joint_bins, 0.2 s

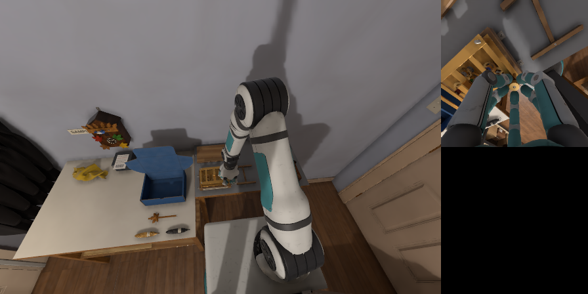R joints -12 41 124 0 15 -169, 459 82 964, 0 0 -100, -100 -2 0, 23, tips 0 -20 147, 18 -6 147, 12 16 146, -11 16 146, -18 -6 146. Torso joints 889. Base. Camera 18 179 1829, 62 -7 -78, -11 -99 0

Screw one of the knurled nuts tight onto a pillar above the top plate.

128 128 128 127 129 128 38 128 128 128 127 128 128 128 128 128 128 128 128 128 128 128 128 128 128 128
